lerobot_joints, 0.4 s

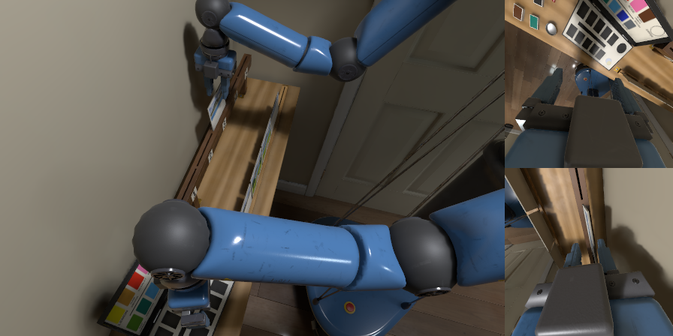R joints 13 25 87 0 -110 -84, 568 -332 218, 3 -1 -100, 94 -34 3, 34. L joints -3 32 81 0 -114 3, 610 188 252, 0 0 -100, 0 -100 0, 94. Torso joints 845. Base. Camera 547 301 758, -8 -56 -82, -99 10 3
{"right_j1.pos": 13.2, "right_j2.pos": 24.9, "right_j3.pos": 87.4, "right_j4.pos": -0.4, "right_j5.pos": -110.5, "right_j6.pos": -83.6, "right_grip.pos": 36, "left_j1.pos": -3.0, "left_j2.pos": 32.3, "left_j3.pos": 81.3, "left_j4.pos": 0.0, "left_j5.pos": -113.6, "left_j6.pos": 3.0, "left_grip.pos": 100, "t1.pos": 845.0, "forward.pos": 0.0, "left.pos": 0.0, "turn_left.pos": 0.0}

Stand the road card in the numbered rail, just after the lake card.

{"right_j1.pos": 12.2, "right_j2.pos": 13.4, "right_j3.pos": 103.5, "right_j4.pos": -0.9, "right_j5.pos": -111.2, "right_j6.pos": -82.7, "right_grip.pos": 36, "left_j1.pos": -3.0, "left_j2.pos": 32.3, "left_j3.pos": 81.3, "left_j4.pos": 0.0, "left_j5.pos": -113.6, "left_j6.pos": 3.0, "left_grip.pos": 100, "t1.pos": 845.0, "forward.pos": 0.0, "left.pos": -0.1, "turn_left.pos": 0.0}
